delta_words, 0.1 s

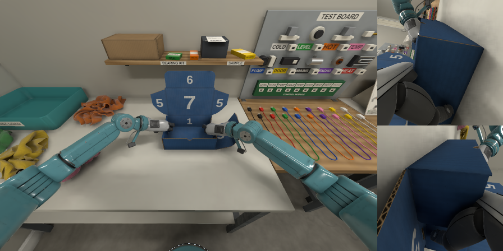R 111 462 455, -3 65 76, -99 -9 4, 0, tips 14 42 123, 22 55 124, 4 55 124. L -113 460 450, 13 79 59, -98 17 -1, 6, tips 19 -39 123, 21 -59 124, 4 -61 124. Base. Head 0 44. Camera 1288, 0 69 72, 100 0 0

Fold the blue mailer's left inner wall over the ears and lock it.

R right 1 down 15 tipaway 2t504520491i498487494m501495498 L down 16 near 3 tipaway 5 ccw 1 tipleft 2 close 6t497493498i500503499m500503500 B500500500 E500500
